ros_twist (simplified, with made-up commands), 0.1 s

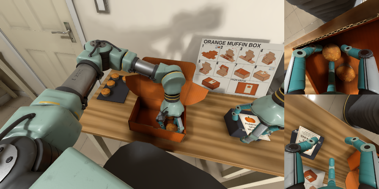R 446 -199 139, 1 0 -100, -26 96 0, 80, tips 0 -48 146, 41 24 147, -41 24 147. L 395 41 34, -21 -24 -95, -38 91 -15, 56, tips 0 36 146, 31 -18 146, -31 -18 146. Base. Head 28 45. Camera 98 37 516, 62 33 -71, 46 -89 0

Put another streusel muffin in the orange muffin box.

right_twist: {linear: {x: 0.000, y: 0.000, z: 0.000}, angular: {x: 0.00, y: 0.00, z: 0.00}}
right_gripper: {position: 0.080}
right_thumb: {thumb_x: 0.000, thumb_y: 0.000, thumb_z: 0.000}
right_index: {index_x: 0.000, index_y: 0.000, index_z: 0.000}
right_middle: {middle_x: 0.000, middle_y: 0.000, middle_z: 0.000}
left_twist: {linear: {x: -0.001, y: 0.000, z: 0.187}, angular: {x: 0.00, y: 0.00, z: 0.00}}
left_gripper: {position: 0.056}
left_thumb: {thumb_x: 0.000, thumb_y: 0.000, thumb_z: 0.000}
left_index: {index_x: 0.000, index_y: 0.000, index_z: 0.000}
left_middle: {middle_x: 0.000, middle_y: 0.000, middle_z: 0.000}
cmd_vel: {linear: {x: 0.000, y: 0.000}, angular: {z: 0.00}}
head: {pan: 0.00, tilt: 0.00}
